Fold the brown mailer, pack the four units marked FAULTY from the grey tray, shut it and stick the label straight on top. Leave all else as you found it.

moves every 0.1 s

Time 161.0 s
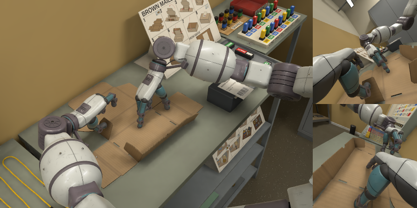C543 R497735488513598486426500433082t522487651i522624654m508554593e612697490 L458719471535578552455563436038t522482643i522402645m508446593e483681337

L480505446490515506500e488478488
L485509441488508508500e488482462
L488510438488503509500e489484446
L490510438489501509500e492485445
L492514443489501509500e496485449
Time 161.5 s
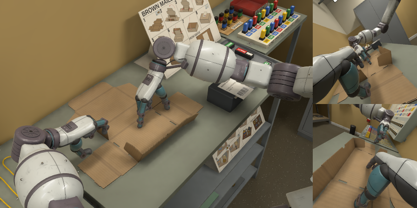C543 R497735488513598486426500433082t522487651i522624654m508554593e612697490 L451721441530590533439544435038t522482643i522402645m508446593e478672319

L493519452489501509500e498487459
L497527472490501507500e500494479
L500530492493500505500e500501496
L502527505496500503500
L501522507
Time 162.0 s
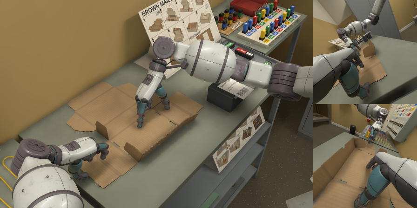C543 R497735488513598486426500433082t522487651i522624654m508554593e612697490 L451732427519596521434528430038t522482643i522402645m508446593e478670309

L502512507
L503508507
L505508509t501501501
L505507509
hold
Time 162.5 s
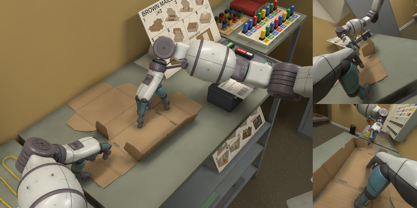C543 R497735488513598486426500433082t521487651i522624654m508554593e612697490 L452733429517597520434526429039t522484643i522402645m508446593e478670310

hold
L502509506
hold
Lt502497500
hold
Lt501496499
Lt501496499
Lt501495499
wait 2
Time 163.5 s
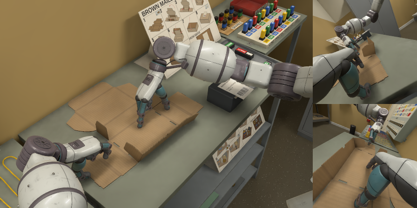C543 R497735488513598486426500433082t521487651i522624654m508554593e612697490 L452733429516597519434525429039t522483644i522402645m508446593e478670310

hold
Lt501495498
hold
hold
Lt501495498
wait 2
Rt498505501i500488503
Lt501495499
Rt498505500
hold
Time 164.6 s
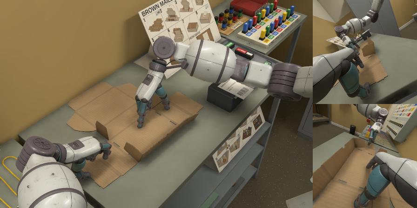C543 R497735488513598486426500433082t522487651i522624655m508554593e612697490 L452733429516597520434525429039t522483643i522402645m508446593e478670310

Rt498506501
Lt501494498
Ri500489502
hold
hold
Ri500490502
hold
Ri500489502
hold
Ri500488502
Lt500494499
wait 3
Rt498505500 Lt501493498
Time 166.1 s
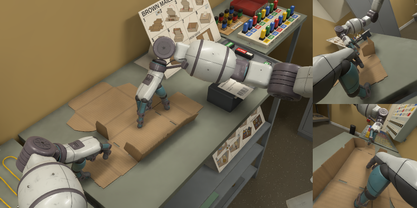C543 R497735488513598486426500433082t522487651i522624654m508554593e612697490 L452733429516597520434525429039t522483643i522402645m508446593e478670310

L504508507501501497500
hold
L504508507
hold
Ri499487503 Lt501493498
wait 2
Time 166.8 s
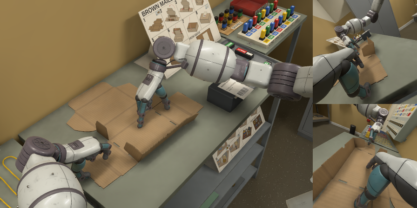C543 R497735488513598486426500433082t522487651i522624654m508554593e612697490 L452733429517597519434526429038t522483643i522402645m508446593e478670310

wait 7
Lt501493499
Ri499488502
hold
hold
Rt497505501 Lt501492498
hold
hold
hold
hold
Ri500488503
Lt502492499
Ri500488502
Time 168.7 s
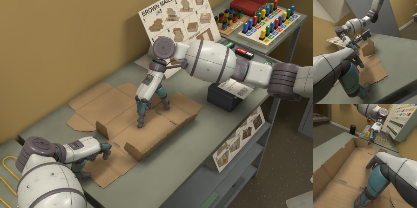C543 R497735488513598486426500433082t521487651i522623655m508554593e612697490 L452733429517597519434526429038t522482643i522402645m508446593e478670310

Ri500489502
Rt498505500
Ri500489502
hold
hold
Ri500488503
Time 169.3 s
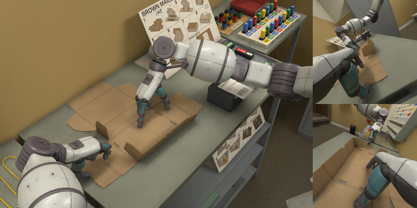C543 R497735488513598486426500433082t522487651i522624654m508554593e612697490 L452733429517597519434526429038t522483643i522402645m508446593e478670310

hold
Lt502491498
Ri500488502
hold
Ri499489502
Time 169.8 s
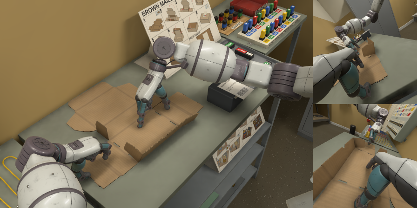C543 R497735488513598486426500433082t522487650i522624654m508554593e612697490 L452733429517597519434526429038t522482643i522402645m508446593e478670310

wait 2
Ri500488503
hold
Ri500488502
hold
Rt497505501i499489502
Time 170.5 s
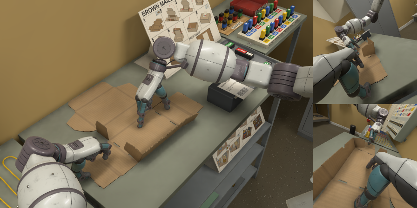C543 R497735488513598486426500433082t521486650i522624654m508554593e612697490 L452733429517597519434526429038t522482643i522402645m508446593e478670310

hold
hold
Ri500488502
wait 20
Lt501491499
hold
hold
hold
hold
hold
hold
Lt502491498
L503508507
L502503505505500493500
L501497504510501489500
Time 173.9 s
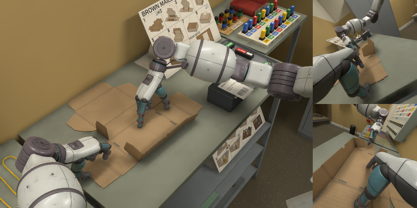C543 R497735488513598486426500433082t521487651i522624654m508554593e612697490 L452733429518596521434528430038t522483643i522402645m508446593e478671310

L500494503514501485500
L499492502516501484500t502490498
Ri499488503 L500492503515500485500e507516503
L501491504513500487500
Ri499488502 L504489507510500489500
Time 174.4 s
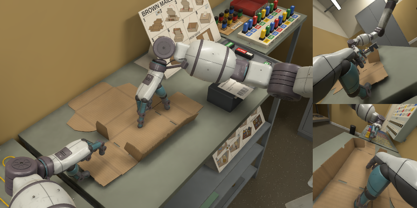C543 R497735488513598486426500433082t522486651i522623655m508554593e613697490 L451727428537583541443556439039t523483644i522402645m508446593e481677310

L507487510508501491500t501489497
Ri499490502 L510487514506501493500
L511488516
Ri498489502 L513490518503500496500t500496500
Ri499489502 L515491520t500498501e501502502
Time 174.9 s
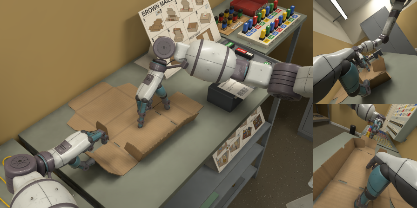C543 R497735488513598486426500433082t521487651i522624655m508554593e612697490 L455718432544576547447565445030t523474641i522402645m508446593e482679311

L517493522503500496500t500502502e501503503
L517493523t500503502
L512499517t500504501
L505504510500500500500t500503501
L498514503497500503500t500503501
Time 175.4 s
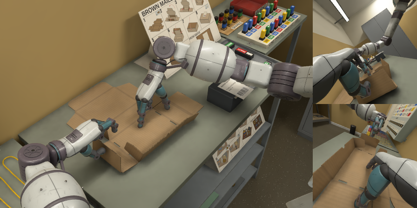C543 R497735488513598486426500433082t521487651i522624654m508554593e612697490 L462715439546574549449567446036t523480643i522402645m508446593e482680312

L495521499494500505500
L493526498493500506500t500501500
Ri499488502 L494528498493500506500
L495529500494500505500e499499502
L496526500496500503500e500500503
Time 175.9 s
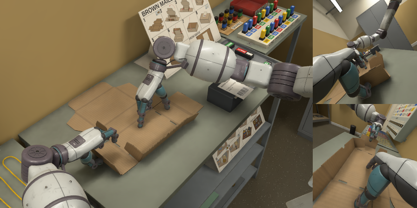C543 R497735488513598486426500433082t521487651i522624654m508554593e612697490 L460726437538583541443556440038t523483643i522402645m508446593e482679313

L500519504t499500500e501502503
L504509509
L506499511
L505490510
L505486510498500502500t500499500
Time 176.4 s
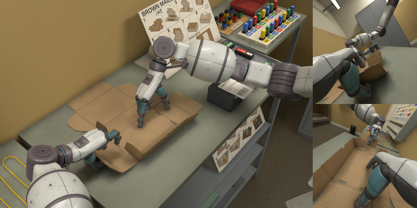C543 R497735488513598486426500433082t521487651i522624654m508554593e612697490 L462728439537584540442554439039t522484644i522402645m508446593e482679314

L507485512496500504500
L510484516493500506500t500498499
L512486518490500508500t500497499
L514488520488500511500e489474509
L515491520487500512500e489473512
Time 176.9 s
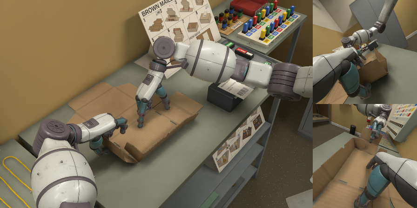C543 R497735488513598486426500433082t521487651i522624654m508554593e612697490 L467720445526592528437538433038t522482643i522402645m508446593e478671315

L510496515491500508500e492481510
L502501507496500503500
L492504496499500501500
L485502489
L478495482
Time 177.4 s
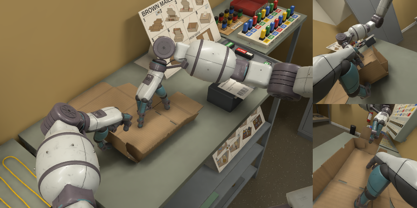C543 R497735488513598486426500433082t521487651i522624654m508554593e612697490 L468718445518596520434527430037t522481643i522402645m508446593e476666316

L473486477
L476477480499500500500e496484486
L483473487498500500500t500501500
L491476496498500501500
L496484500498500501500
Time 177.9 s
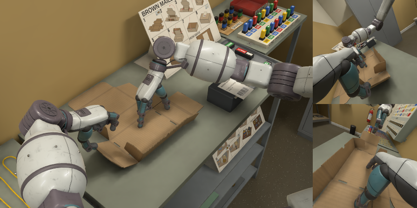C543 R497735488513598486426500433082t521487651i522624654m508554593e612697490 L459707436517597519434526430038t522482643i522402645m508446593e474659310

L498494503
L497499503499500500500
hold
hold
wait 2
L496505503
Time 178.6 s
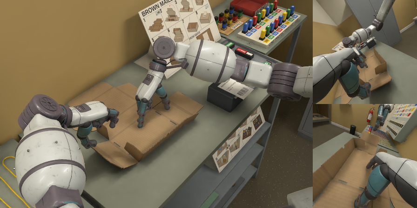C543 R497735488513598486426500433082t521487651i522624654m508554593e612697490 L460704436516597518433524429038t522482643i522402645m508446593e474658310

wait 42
Ri500488502
hold
hold
hold
hold
Ri499487503
hold
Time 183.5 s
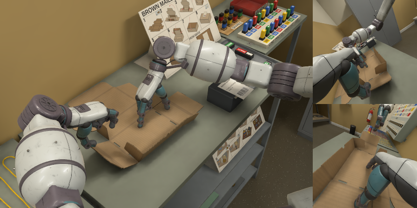C543 R497735488513598486426500433082t521487651i522624654m508554593e612697490 L459704436516597518433524429038t522482643i522402645m508446593e474658310

Ri499488502
hold
hold
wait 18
Lt500503503i499496503
Lt504513508i499486508
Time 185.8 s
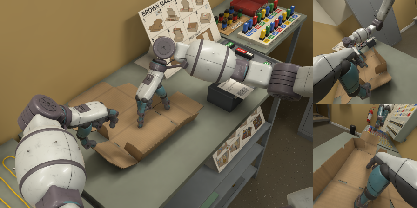C543 R497735488513598486426500433082t521487651i522624654m508554593e612697490 L459704436516597518433524429042t523484645i522398647m508446593e474658310

Lt497521510i500480509
Lt494522506i500479505
Lt497517501
Lt501509499i500492499
Lt502505499
